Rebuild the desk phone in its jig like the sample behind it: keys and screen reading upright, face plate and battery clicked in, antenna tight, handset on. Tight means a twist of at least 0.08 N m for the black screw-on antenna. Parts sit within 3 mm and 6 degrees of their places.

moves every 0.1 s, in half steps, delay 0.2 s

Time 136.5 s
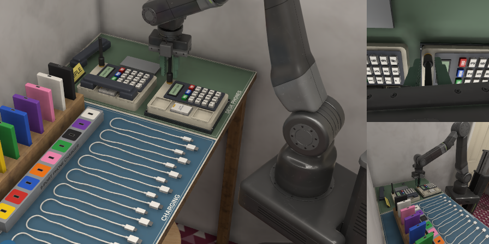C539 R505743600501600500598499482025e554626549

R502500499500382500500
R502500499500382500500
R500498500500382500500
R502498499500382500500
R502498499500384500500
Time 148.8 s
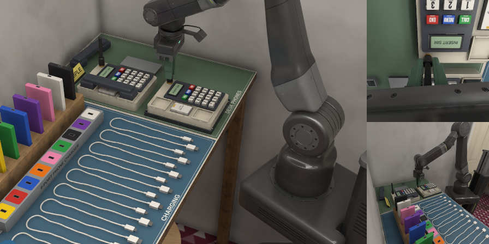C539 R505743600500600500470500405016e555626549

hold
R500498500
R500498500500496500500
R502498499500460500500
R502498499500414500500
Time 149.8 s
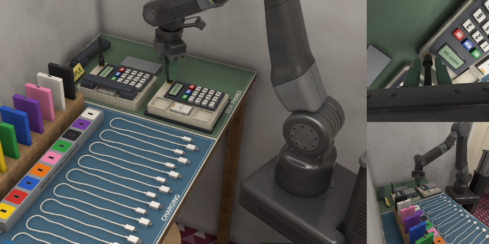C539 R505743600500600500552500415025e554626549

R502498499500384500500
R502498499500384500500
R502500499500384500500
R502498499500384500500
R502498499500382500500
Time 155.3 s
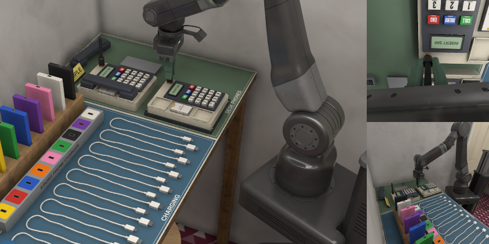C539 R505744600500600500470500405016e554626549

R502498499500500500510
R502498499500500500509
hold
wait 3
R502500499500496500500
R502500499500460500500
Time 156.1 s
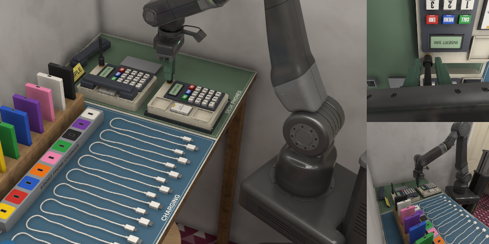C539 R505743600500600500469500405025e554626549

R502500499500414500500
R502498499500390500500
R502498499500384500500
R502498499500384500500
R502498499500384500500
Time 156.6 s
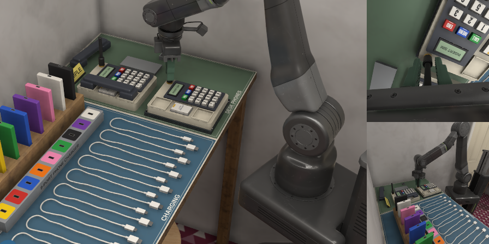C539 R505744600500600500522500402025e554626549

R500498500500384500500
R501500502500384500500
R503500500500384500500
R502498499500382500500
R502498499500382500500
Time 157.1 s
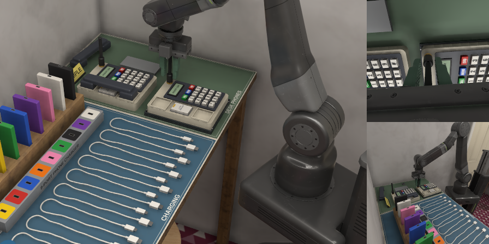C539 R505744600500600500597500474025e554626549

R502498499500384500500
R502500499500384500500
R502500499500384500500
R502498499499384498500
R502498499500384500500
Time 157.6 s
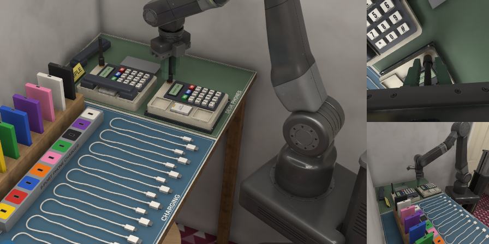C539 R505744600500600500567500574025e554626549

R502500499500384500500
R502498499500382500500
R502498499500382500500
R502498499500384500500
R502500499500384500500
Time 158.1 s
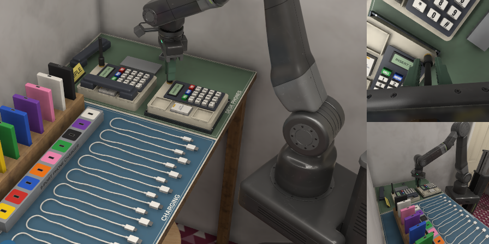C539 R505744600500600500465500594025e554626549

R502500499500384500500
R502498499500384500500
R502498499501384502500
R502498499501382502500
R503498500500386500485
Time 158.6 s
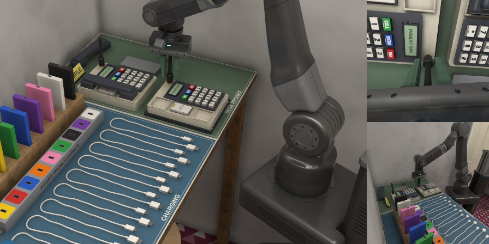C539 R505744600501600500401501512025e554626549

R500498500500422500500
R500500500500468500500
R502500499
hold
hold
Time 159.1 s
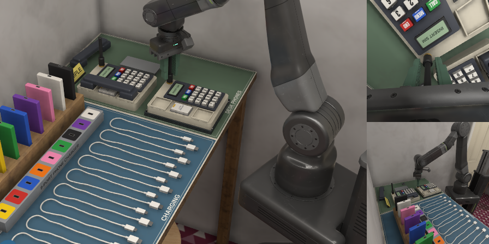C539 R505744600500600500421500438022e554626549

R502498499500504500500
R502498499500540500500
R502498499500586500500
R502498499500610500500
R502498499500616500500
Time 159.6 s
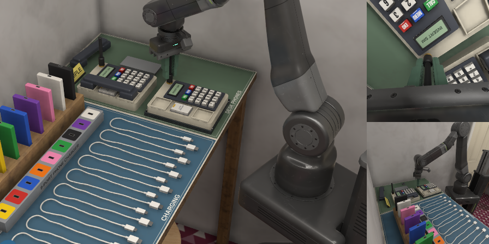C539 R505744600500600500415500448016e554626549

R502498499500616500500
R502498499500616500500
R502498499500618500500
R502498499500618500500
R502498499500616500500
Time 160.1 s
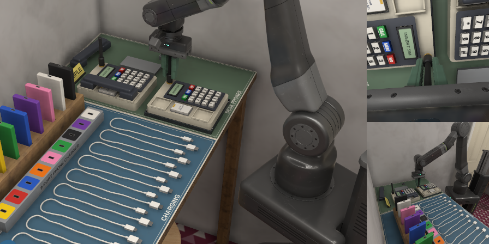C539 R505744600500600500413500549016e554626549

R502498499500616500500
R502498499500616500500
R502498499500616500500
R502498499500618500500
R502498499500618500500
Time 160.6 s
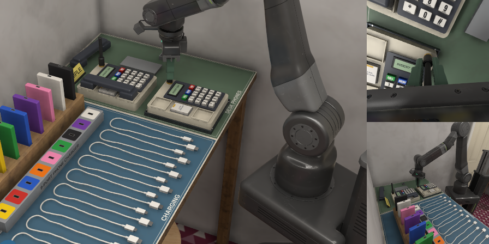C539 R505744600500600500504500600016e554626549

R502498499502616499500
R502498499502616499500
R502498499500616500500
R503498500500616500500
R503498500500616500500
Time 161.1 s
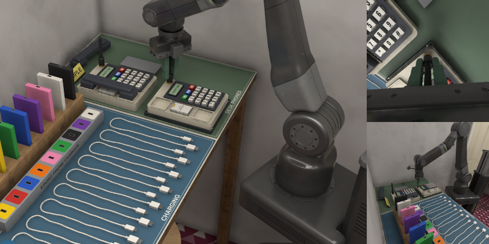C539 R505744600500600500591500542016e554626549

R502498499500618500500
R502498499502618499500
R502498499500616500500
R502498499500616500500
R502498499500618500500
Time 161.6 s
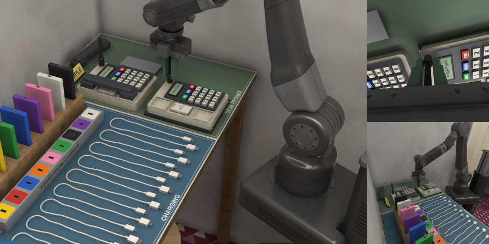C539 R505744600500600500579500439016e554626549

R502500499500620500500
R502500499500616500504
R502500499500580500500
hold
R503500498500508500500
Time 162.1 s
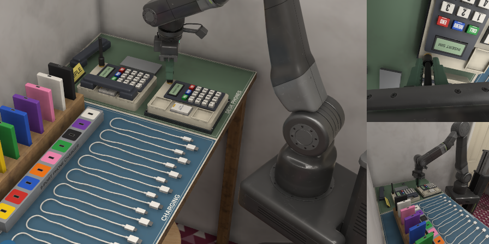C539 R505744600500600500484500401017e554626549

hold
hold
hold
R502498499500500500529
R502496499
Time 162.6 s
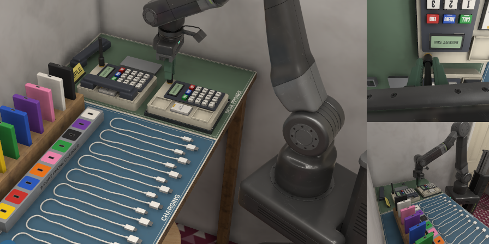C539 R505744600500600500470500405016e554626549

R498476501500496500500
R495450504500490500500
R492422506500480500500
R487406510500470500500
R483412514500458500500
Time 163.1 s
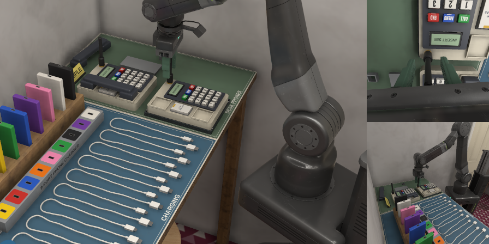C539 R504739600500600500474500404045e556625548

R475428517500448500500
R469460522500436500500
R463486524500424500500
R458500528500414500500
R455500530500406500500
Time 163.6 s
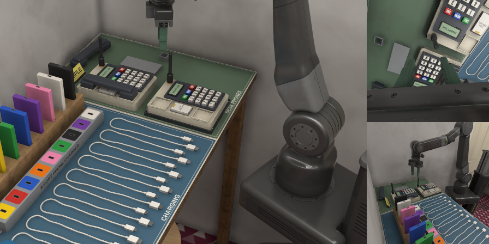C539 R498719605500600500516500401045e559623546

R455500533500398500500
R452498536500394500500
R451498534500394500500
R451500534501394502500
R451500534501392502500
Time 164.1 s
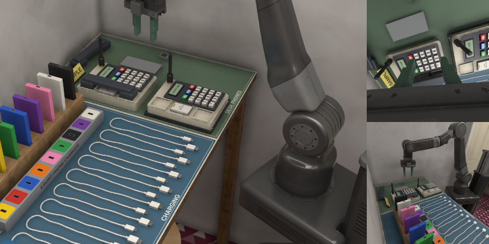C539 R485719614501600500587499452045e548630553

R452500536500392500500
R451502534500394500500
R451506534502394499500
R451512534503394498500
R451520534505394496500
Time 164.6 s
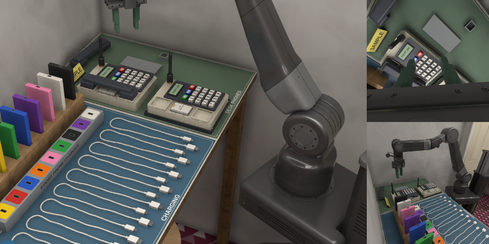C539 R471719623500600500588500548045e536639561

R452528536508392497500
R451532534512392498500
R452534533513396500500
R454534532512402503500
R458536531511410504500
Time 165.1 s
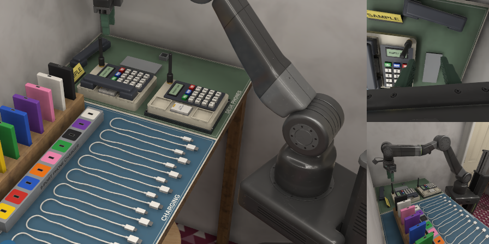C539 R457726633501600507507493600045e524652567

R463534527511418507500
R469534522511430507500
R477532519509442508500
R481528515506454508500
R484522512506464508500
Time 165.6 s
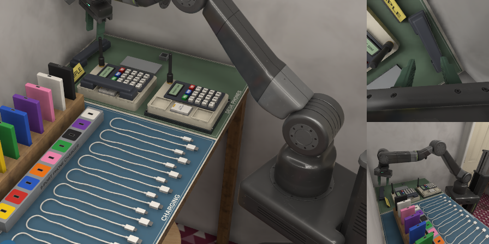C539 R446736641489599513434483573045e519660571

R491514507504476505500
R495508504502486503500
hold
hold
hold
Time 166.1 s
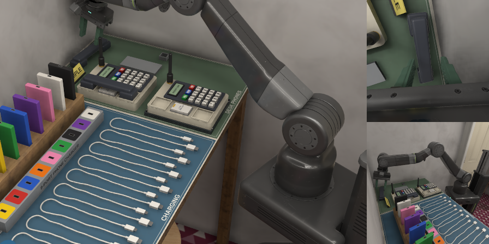C539 R442741644480597512416476549045e519662574

R503520500
R504542499
R504552499
R504544499498498501500
R503526500
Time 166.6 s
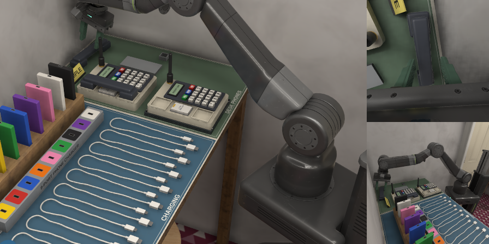C539 R442746644480597512416476549045e518664574

R503508500500500500500
hold
R502498499500500500478
hold
hold
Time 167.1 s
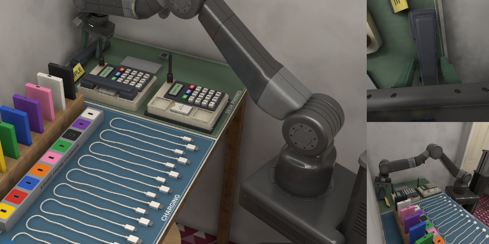C539 R442753644479597512416476548045e517666575

R502498499
hold
hold
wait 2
R502476499
R503450500
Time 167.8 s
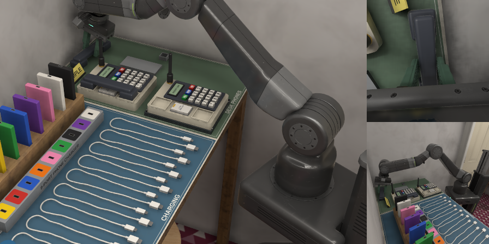C539 R442753644479597512416476548032e517666575

R504412499
R506386498
R510370490500506500500
R519376479500512500500
R534400463500518500500
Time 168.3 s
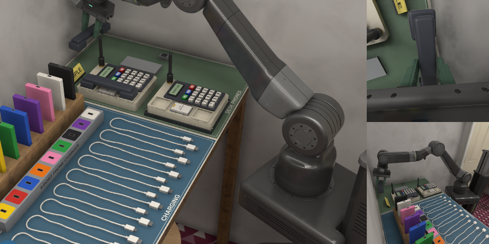C539 R443732644479597512416476549032e520660573

R549430449500526500500
R565464433500536500500
R577488421500544500500
R586498409500550500500
R591498402499552498500
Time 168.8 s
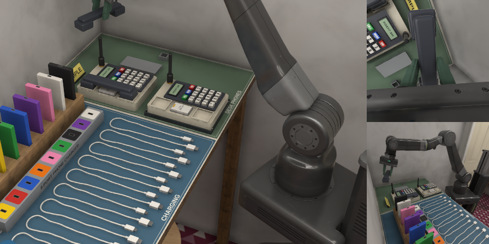C539 R455713631483597517431476568032e532643562

R594498400499552498500
R595498401499554498500
R595498401499554498500
R592500401499554498500
R592502401500554500500
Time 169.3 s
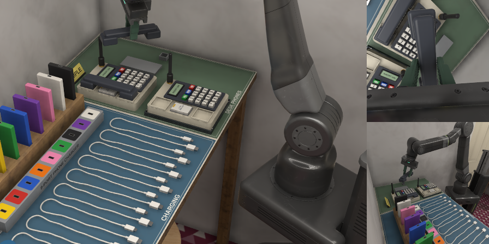C539 R480713604493597523472476593032e553625543

R592510401500554500500
R587540408497550500500
R578572418497544500500
R562592433499536498500
R549596449499530498500
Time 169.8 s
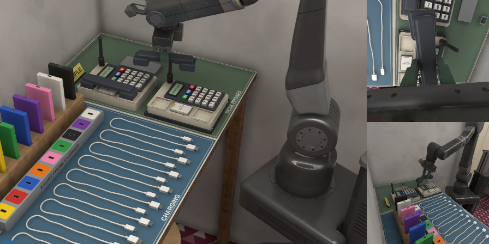C539 R504719579504597524518476595032e573618530

R534582465497520500500
R521558478498512501500
R510530490500506500500
hold
hold
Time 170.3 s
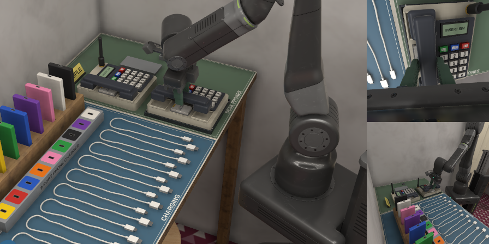C539 R514740568509597522537476590032e569619529

hold
R502498499
hold
R500500500
R500504500
R500510500
R500514500500502500500
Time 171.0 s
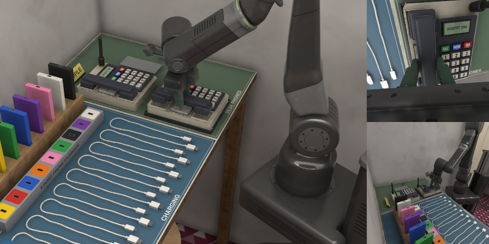C539 R514741568509597522538476589032e568619529

R500514500
R500512500
R502508499500500500512
hold
hold
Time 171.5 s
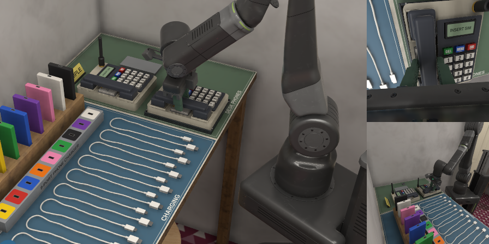C539 R514744568510597522538476589032e565620529

hold
hold
hold
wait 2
R502482499500500500536
R502460496
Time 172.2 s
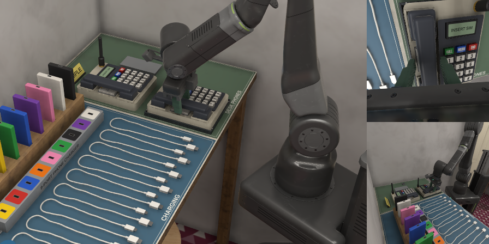C539 R514745568510597522538476589044e564620529

R497436480497500502500
R489420460491500505500
R483412434485500507500
R480418414481500508500
R477442403479500509500
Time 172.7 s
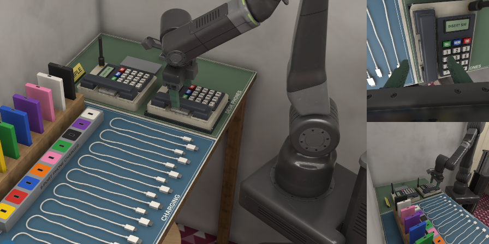C539 R513732563508598519539479590080e575617527

R477470406479500509500
R481488428484500505500
R487496452488500504500
R493500475
hold
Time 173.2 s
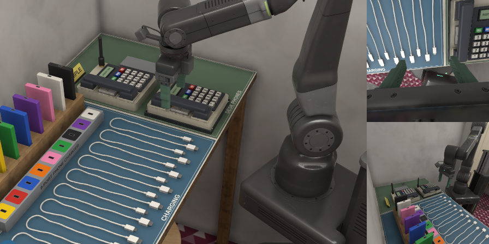C539 R507719541501600503539497592080e586616524

hold
hold
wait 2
R501502502
hold
hold
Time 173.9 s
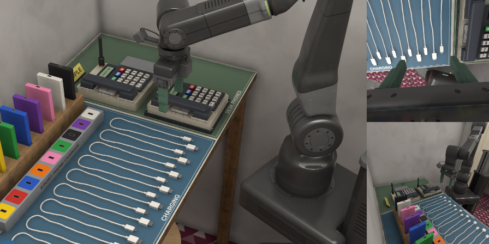C539 R506719537500600500539500592080e586616524

R501500502
hold
hold
hold
hold
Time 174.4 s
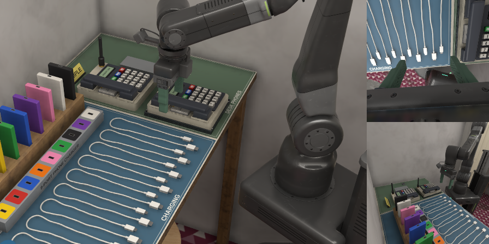C539 R506719538500600500539500592080e586616524

hold
hold
hold
hold
hold
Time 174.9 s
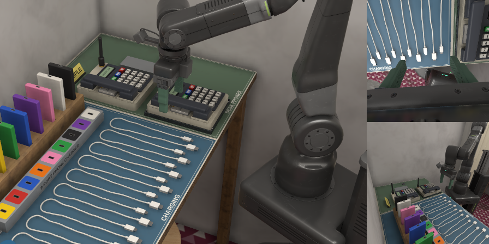C539 R506719538500600500539500592080e586616524

done
